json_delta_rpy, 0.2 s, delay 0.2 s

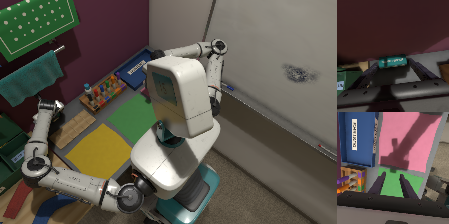R 378 -252 866, 14 0 -99, -99 0 -14, 51. L 685 197 785, 47 0 -88, 0 -100 0, 117. Base. Camera -83 300 1799, 27 -46 -85, -78 -62 8

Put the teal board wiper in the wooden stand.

{"left": {"position": {"x": 5.5, "y": -0.3, "z": -1.0}}}
